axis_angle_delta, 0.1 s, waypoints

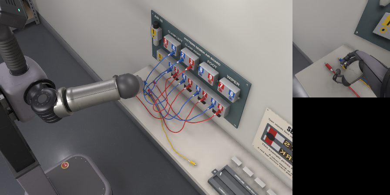R 501 -9 34, -13 51 -85, 97 23 0, 10, tips 14 24 91, 15 55 91, 5 37 63, -9 34 55. Base. Camera -62 -953 1269, 36 52 -77, 80 -60 -4

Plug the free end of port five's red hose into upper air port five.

position: 0.0 0.0 -0.1; rotation: 0.14 -0.61 -0.78 1.0; gripper: 0.9; thumb: 0.0 0.1 0.0; index: 0.0 0.0 0.1; middle: 0.0 0.0 0.0; ring: 0.0 0.0 0.0
base: 0.0 0.0 0.0
